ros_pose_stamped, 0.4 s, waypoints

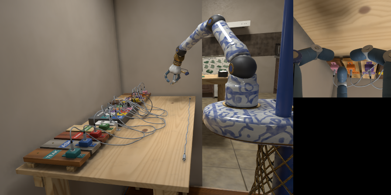R 446 -505 139, 33 -20 -92, 67 73 8, 30, tips 0 -23 133, 20 12 133, -20 11 133. Base. Camera 248 988 395, 25 -94 -23, -97 -24 -6
pose: {position: {x: 0.4456, y: -0.5051, z: 0.1393}, orientation: {x: 0.363, y: 0.910, z: -0.034, w: 0.196}}
gripper: {position: 0.0302}
thumb: {thumb_x: 0.0000, thumb_y: -0.0234, thumb_z: 0.1327}
index: {index_x: 0.0198, index_y: 0.0117, index_z: 0.1325}
middle: {middle_x: -0.0199, middle_y: 0.0114, middle_z: 0.1327}
base: {forward: 0.0000, left: 0.0000, turn_left: 0.000}

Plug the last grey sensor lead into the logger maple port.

pose: {position: {x: 0.3836, y: -0.5354, z: 0.1099}, orientation: {x: 0.157, y: 0.967, z: -0.145, w: 0.141}}
thumb: {thumb_x: 0.0000, thumb_y: -0.0233, thumb_z: 0.1327}
index: {index_x: 0.0197, index_y: 0.0117, index_z: 0.1326}
middle: {middle_x: -0.0200, middle_y: 0.0115, middle_z: 0.1327}
